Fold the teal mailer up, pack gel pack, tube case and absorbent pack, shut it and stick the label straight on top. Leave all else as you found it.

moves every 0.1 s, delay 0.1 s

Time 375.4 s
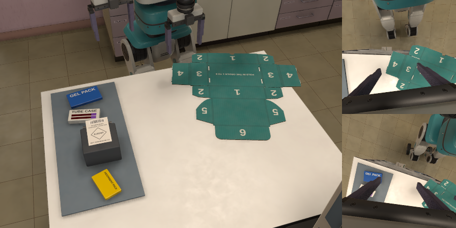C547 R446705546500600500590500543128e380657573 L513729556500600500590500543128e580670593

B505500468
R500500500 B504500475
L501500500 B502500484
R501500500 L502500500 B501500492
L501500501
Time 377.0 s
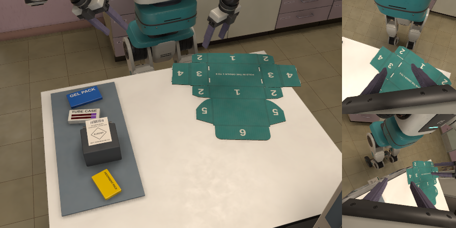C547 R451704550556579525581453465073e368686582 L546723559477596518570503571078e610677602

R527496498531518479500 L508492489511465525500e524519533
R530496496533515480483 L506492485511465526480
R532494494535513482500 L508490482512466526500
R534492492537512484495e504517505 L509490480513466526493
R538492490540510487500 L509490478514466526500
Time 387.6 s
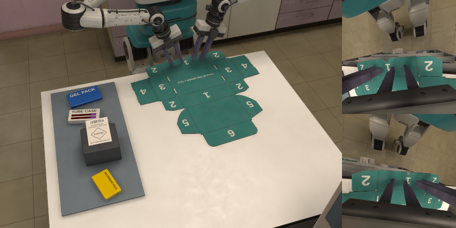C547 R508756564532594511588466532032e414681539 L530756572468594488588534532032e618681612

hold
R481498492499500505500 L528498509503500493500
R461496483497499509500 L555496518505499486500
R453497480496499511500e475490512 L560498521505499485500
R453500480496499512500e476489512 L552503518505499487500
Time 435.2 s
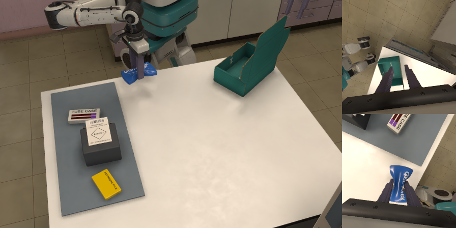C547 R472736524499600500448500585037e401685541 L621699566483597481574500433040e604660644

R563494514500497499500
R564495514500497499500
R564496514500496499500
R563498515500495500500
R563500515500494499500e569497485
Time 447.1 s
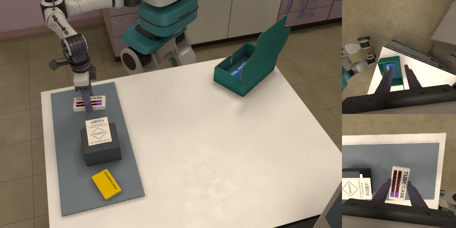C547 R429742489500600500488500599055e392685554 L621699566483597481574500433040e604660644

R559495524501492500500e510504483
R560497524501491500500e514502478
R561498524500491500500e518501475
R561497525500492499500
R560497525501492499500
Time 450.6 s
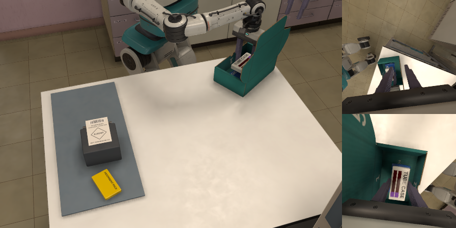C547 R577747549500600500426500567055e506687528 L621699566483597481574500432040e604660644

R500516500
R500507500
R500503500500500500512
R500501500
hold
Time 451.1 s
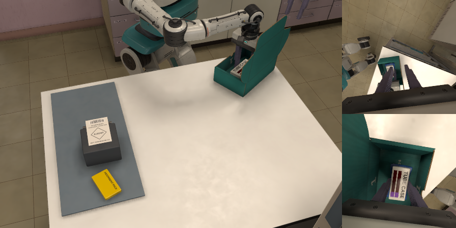C547 R577754549500600500426500567055e505692528 L621699566483597481574500433040e604660644

hold
hold
hold
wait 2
R500480500e499486499
R499460498500501500500
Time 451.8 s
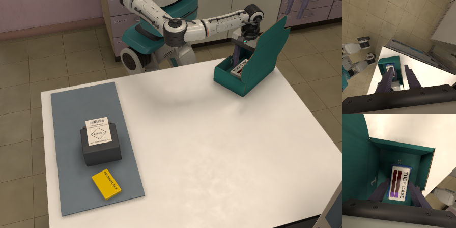C547 R577754549500600500426500567067e505692528 L621699566483597481574500433040e604660644

R491452491501504499500
R482458482501508498505
R470472469501513496500
R461488460502517495500
R456496456503518495500e442502477
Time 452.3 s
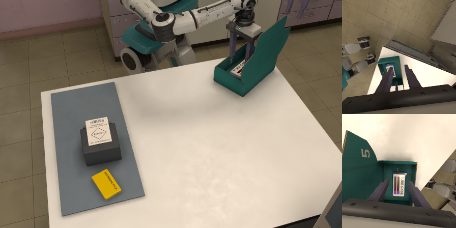C547 R567733539505600501437503578067e496682523 L621699566483597481574500433040e604660644

R456497455503518495510
R457497456502519495500
R457497456502519495500
R456497455502519495500
R456498455502519495506
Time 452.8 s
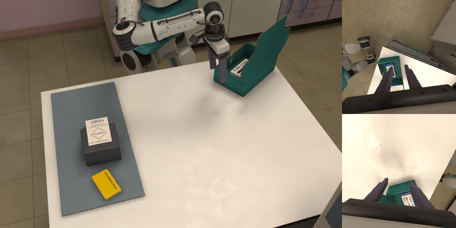C547 R544732514516599502468504595077e463685514 L621699566483597481574500433040e604660644

R457497455502518495500e451499506
R457497456502518495500
R457497456501519495500
R456499455501519495504
R457499455500519495500
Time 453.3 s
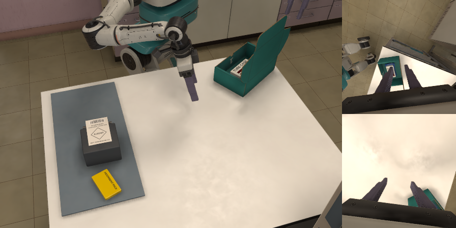C547 R520730490527596497504502600087e437686517 L621699566483597481574500433040e604660644

R457501455499519495500
R457503455498519496500
R456505455497518496500
R457505455496518496500
R457505455496519496500
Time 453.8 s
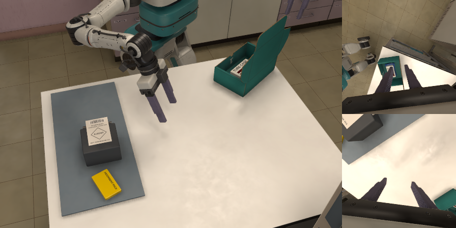C547 R496731465532593485538502592087e422687524 L621699566483597481574500433040e604660644

R457505455496519495500
R457505456496519495500
R457505456496519496500
R457505455495519496500
R457506455495519496500
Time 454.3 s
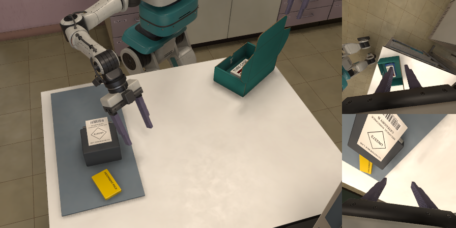C547 R472734441532589467568503573087e416687528 L621699566483597481574500433040e604660644

R457506455496519496500
R458507455496519496500
R462511456496518496500e517502488
R476523463497513497500e523504486
R490532472498507499500
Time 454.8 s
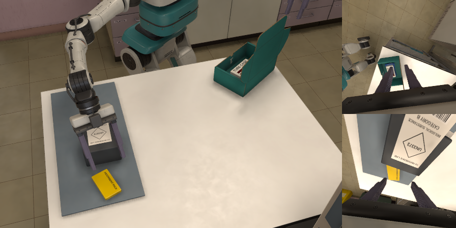C547 R450739417525584452589500546087e421688525 L621699566483597481574500433040e604660644

R498526483498503500500
R501515492
R501506497
R501503498500501500500
hold
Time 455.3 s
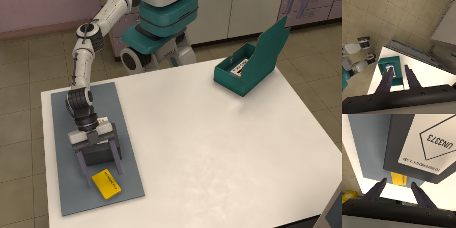C547 R449749411523583449591500542087e430691520 L621699566483597481574500433040e604660644

hold
hold
R500505499
R500510498500501500500
R501512498
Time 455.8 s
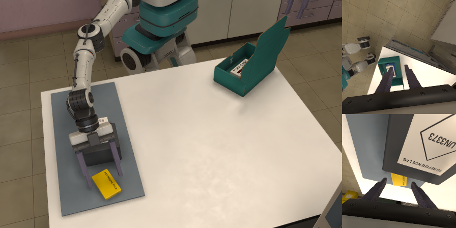C547 R449751410523583449591500541087e431692520 L621699566483597481574500433040e604660644

R500511497500501500500
R500508498
R501504499
hold
R500500500
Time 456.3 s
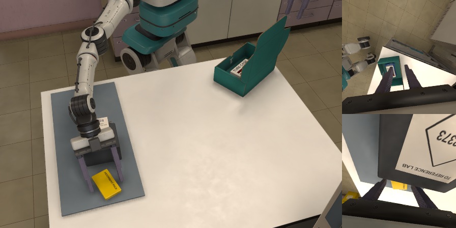C547 R449755409523583449592500540087e434694519 L621699566483597481574500433040e604660644

R500500500500500500497
hold
hold
R500500500500500500497
hold
R500500500500500500497
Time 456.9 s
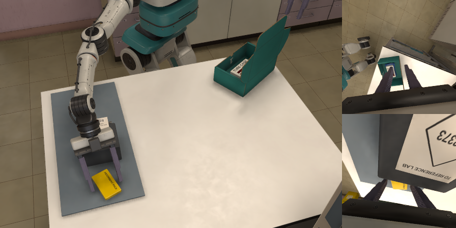C547 R449755409523583449592500540081e434694519 L621699566483597481574500433040e604660644

hold
R500500500500500500497
hold
R500500500500500500497
hold
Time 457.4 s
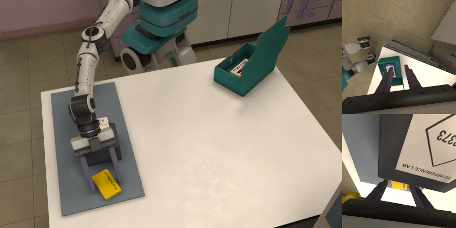C547 R449755409523583449592500540072e434694519 L621699566483597481574500433040e604660644

R500500500500500500497
hold
R500500500500500500497
hold
R500500500500500500497
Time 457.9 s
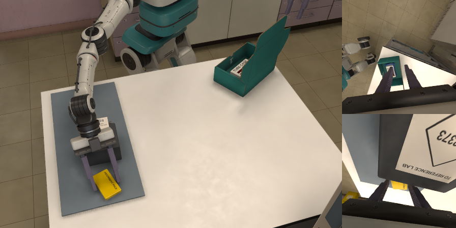C547 R449755409523583449592500540066e434694519 L621699566483597481574500433040e604660644

hold
R500500500500500500497
hold
R500500500500500500497
hold
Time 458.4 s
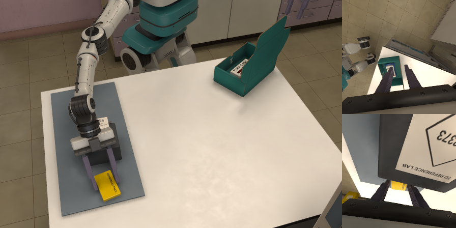C547 R449755409523583449592500540058e434694519 L621699566483597481574500433040e604660644

R500500500500500500497
hold
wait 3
R500473500
R501446502
R502435509500497500500
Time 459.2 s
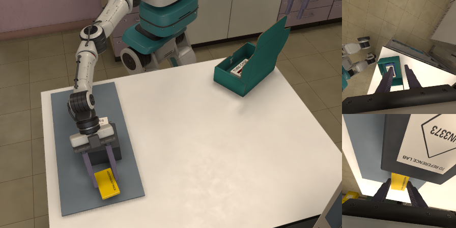C547 R449747409523583449592500540057e433692519 L621699566483597481574500432040e604660644

R506443518500493500500
R510463530500489500500
R514482542500485500500
R517493552500482500500
R520496558500479499500
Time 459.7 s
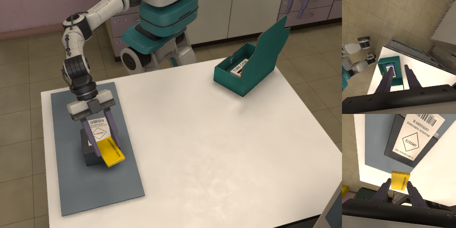C547 R454726425531583453583501556057e419686526 L621699566483597481574500432040e604660644

R522497562501477499500e465498529
R522498563501477500500e472500527
R523498563501477500500e476503525
R522498564502477499500
R522497564502477499500
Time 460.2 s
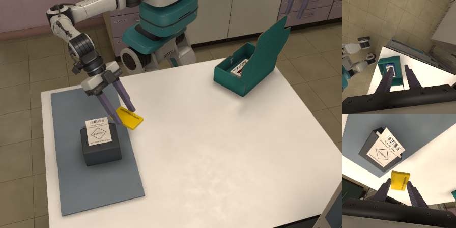C547 R465723458546583469554502584057e400686542 L621699566483597481574500432040e604660644

R522497563501477500500
R526498561501477500500
R532500558502478499500e495503506
R540501551501479499500e503503495
R549503543501481500500e511500483
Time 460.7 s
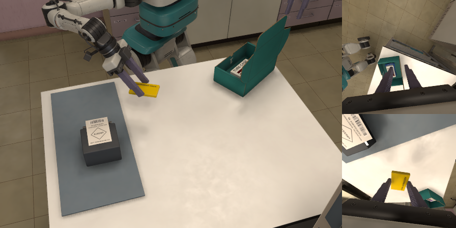C547 R479722490555583490517501599057e394687551 L621699566483597481574500432040e604660644

R555505537501483500500e517499474
R557506534501483499500
R557506533501484499500
R556506534501484500500
R556505533500484499500
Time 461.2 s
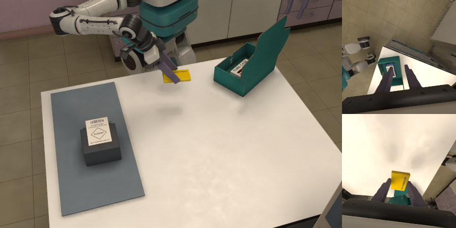C547 R509725510555583509485500599057e404686538 L621699566483597481574500433040e604660644

R556505532500484499500
R556506532500485499500
R556505532500485499500e553500472
R556505532500485500500e557498476 Le500499501
R556505533500485500500e562500480
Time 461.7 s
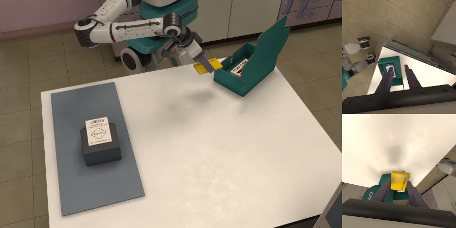C547 R539728528550583525456500590057e429686520 L621699566483597481574500433040e604660644

R556505533500484499500e563502486
R556506532500484499500e565502491
R553506531500486499500e564502497
R549505529500487499500e559502502
R538503521500490499500e546501505
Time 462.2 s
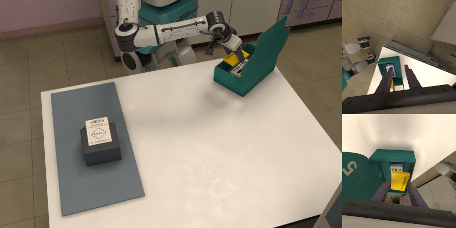C547 R569732545541583538432499573057e465687514 L621699566483597481574500433040e604659644

R522501512500494499500
R510500505
R504500501500499499500
R502500500
hold
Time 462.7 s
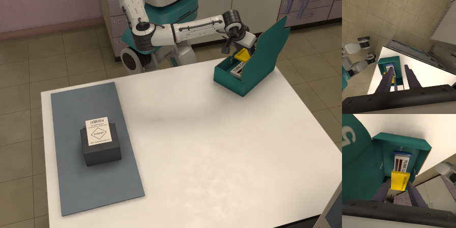C547 R578732550538583542426500567057e479687516 L621699566483597481574500432040e604660644

hold
hold
R500508500
R500518500
R499528500
R500532500
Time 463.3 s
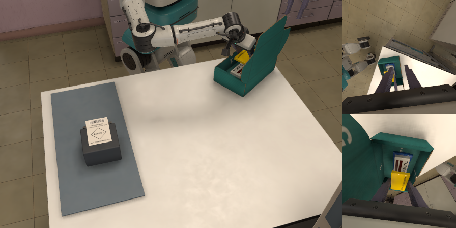C547 R579736550538583542426500567057e479689516 L621699566483597481574500433040e604660644

R500526500
R500516500
R500508500e501500500
R500504500499500500513
hold
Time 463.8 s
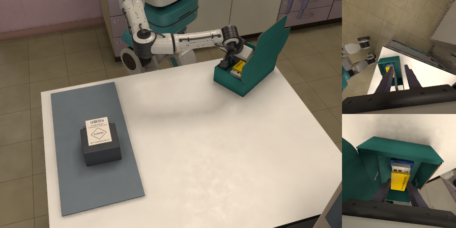C547 R578747550538583542426500567057e478694516 L621699566483597481574500433040e604660644

hold
hold
hold
hold
hold
hold
